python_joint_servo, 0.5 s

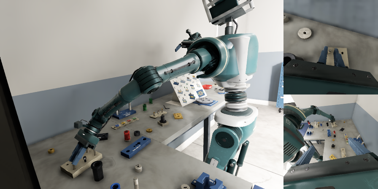R joints 57 36 -12 117 -65 91 -24, 359 -105 466, -5 90 -44, 99 11 11, 110. L joints 50 79 -84 67 -138 58 108, 347 760 61, -2 71 -70, 100 2 0, 21. Torso joints 496. Base. Camera -282 925 461, 71 -66 -24, -69 -72 -8
right.servo_j([0.989, 0.633, -0.211, 2.045, -1.135, 1.589, -0.416])
right.gripper.move(0.110)
left.servo_j([0.872, 1.375, -1.471, 1.167, -2.405, 1.020, 1.888])
left.gripper.move(0.021)
torso.move(0.496)
base.move(0.000, 0.000, 0.000)

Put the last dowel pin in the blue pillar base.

left.servo_j([0.854, 1.347, -1.476, 1.120, -2.404, 0.989, 1.892])
